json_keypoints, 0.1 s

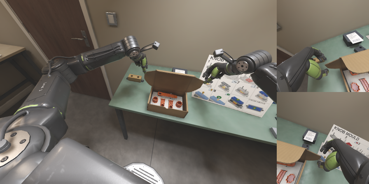R 646 -132 1043, 1 26 -96, 100 -1 1, 34, tips 15 23 124, 24 71 125, 6 71 125, -10 40 66, -22 39 60. L 592 208 1044, 9 -24 -97, -94 -34 0, 34, tips 15 -22 124, 24 -71 126, 6 -72 125, -10 -41 66, -22 -39 59. Base. Head 24 48. Camera 96 32 1422, 61 27 -75, 41 -91 0
{"right": {"points": [644.2, -163.3, 1159.0, 618.8, -131.6, 1043.0, 672.5, -132.0, 1043.5], "thumb": [15.0, 22.6, 124.1], "index": [23.5, 71.3, 125.3], "middle": [6.1, 71.2, 125.3], "ring": [-9.8, 40.2, 65.8], "little": [-21.6, 39.0, 59.6]}, "left": {"points": [581.0, 236.4, 1159.9, 566.2, 198.9, 1043.7, 617.0, 217.3, 1043.8], "thumb": [15.4, -22.4, 123.9], "index": [23.6, -71.3, 125.5], "middle": [6.5, -71.6, 125.4], "ring": [-10.0, -40.7, 66.0], "little": [-21.6, -39.4, 59.0]}, "base": [0.0, 0.0, 0.000], "head": [0.418, 0.839]}

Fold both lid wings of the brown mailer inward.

{"right": {"points": [648.2, -157.3, 1143.0, 621.3, -126.3, 1027.1, 674.7, -127.2, 1026.8], "thumb": [15.1, 22.3, 124.1], "middle": [6.1, 71.4, 125.0], "ring": [-9.9, 40.2, 65.9], "little": [-21.4, 39.0, 59.7]}, "left": {"points": [584.4, 233.3, 1143.5, 568.2, 194.6, 1027.9, 618.6, 213.9, 1027.0], "thumb": [15.4, -23.1, 124.1], "index": [23.6, -70.8, 125.5], "middle": [6.5, -71.7, 125.3], "ring": [-10.1, -40.7, 65.7], "little": [-21.0, -39.4, 58.2]}, "head": [0.417, 0.839]}
